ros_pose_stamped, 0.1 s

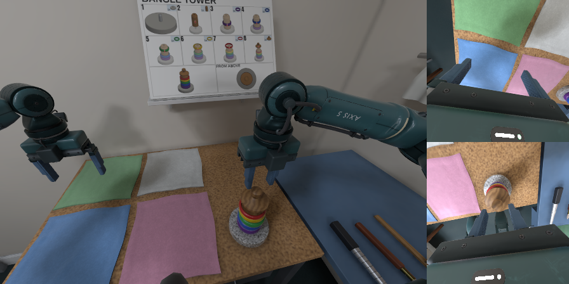R 347 -179 1011, 0 0 -100, 0 -100 0, 45. L 502 284 981, 0 0 -100, 0 -100 0, 110. Base. Head -12 35. Camera 116 -18 1306, 80 -17 -57, -21 -98 0
right_pose: {position: {x: 0.3470, y: -0.1792, z: 1.0114}, orientation: {x: -1.000, y: -0.002, z: 0.000, w: 0.001}}
right_gripper: {position: 0.0455}
left_pose: {position: {x: 0.5017, y: 0.2843, z: 0.9811}, orientation: {x: 1.000, y: 0.000, z: 0.000, w: 0.000}}
left_gripper: {position: 0.1100}
base: {forward: 0.0000, left: 0.0000, turn_left: 0.000}
head: {pan: -0.208, tilt: 0.609}

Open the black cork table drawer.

right_pose: {position: {x: 0.3468, y: -0.1791, z: 1.0110}, orientation: {x: -1.000, y: -0.002, z: -0.001, w: 0.001}}
left_pose: {position: {x: 0.5017, y: 0.2843, z: 0.9810}, orientation: {x: 1.000, y: 0.000, z: 0.000, w: 0.000}}
base: {forward: -0.0023, left: 0.0009, turn_left: 0.000}
head: {pan: -0.208, tilt: 0.611}
